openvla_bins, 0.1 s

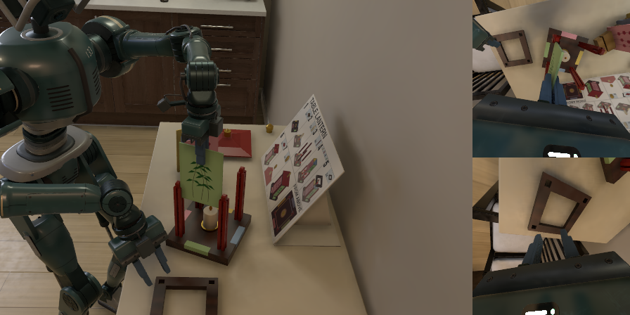R -176 256 961, 31 85 44, 78 -49 39, 36. L -80 2 1020, -4 82 58, 36 -53 77, 2. Base. Camera 895, 5 -82 -57

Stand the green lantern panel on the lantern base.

128 128 128 128 128 128 84 128 137 134 126 128 128 0 128 128 128
